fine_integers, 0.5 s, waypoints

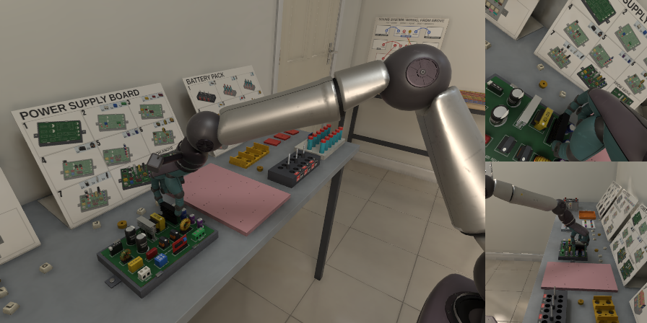R 676 197 848, -1 3 -100, 100 6 0, 29, tips 15 16 124, 15 76 125, 6 45 63, -10 42 56, -22 42 51. Base. Camera 182 515 1251, 58 -68 -45, -76 -65 2
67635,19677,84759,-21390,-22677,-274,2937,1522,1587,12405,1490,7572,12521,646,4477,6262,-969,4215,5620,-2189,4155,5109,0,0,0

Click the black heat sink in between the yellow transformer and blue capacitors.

67666,19706,84386,-21390,-22679,-276,1397,1612,2937,12213,1626,6265,12319,646,4479,6253,-983,4147,5636,-2125,4069,5184,6,9,-1
